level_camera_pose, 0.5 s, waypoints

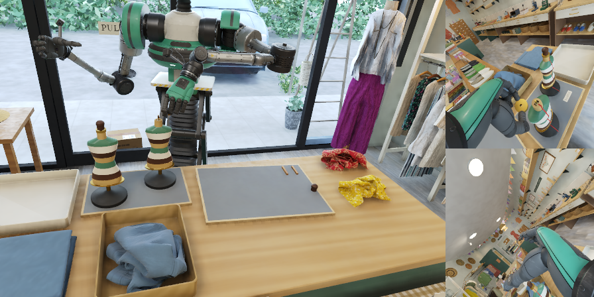R -529 221 1078, 79 -17 -59, -61 -22 -76, 96, tips 15 -12 123, 21 106 124, 4 106 125, -13 107 122, -28 104 102. L -154 410 964, -25 97 6, 25 1 97, 14, tips 17 -24 107, 18 -63 108, 6 -44 66, -10 -42 59, -21 -41 53. Base. Camera 697, 3 48 88, 100 -7 0
R368555519579483441439478424096t500500500i500500500m500500500r500500500l500500500 L462603491475597506525501597014t500500500i500500500m500500500r500500500l500500500 B500500500

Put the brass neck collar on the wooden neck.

R368555519579484442439478424096 L453604493473596507525500597012t500499500i501503499l500499499
